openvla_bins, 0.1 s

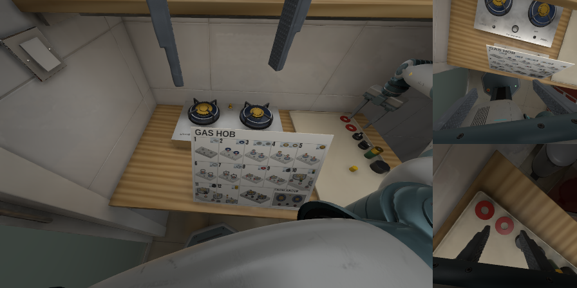R 731 -118 741, 0 60 80, 45 72 -53, 68. L 18 -104 190, 1 60 80, 96 -22 16, 128. Base. Camera 585, 0 -60 -80

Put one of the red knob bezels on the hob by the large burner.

128 131 133 128 128 128 135 128 128 128 128 128 128 255 128 128 128
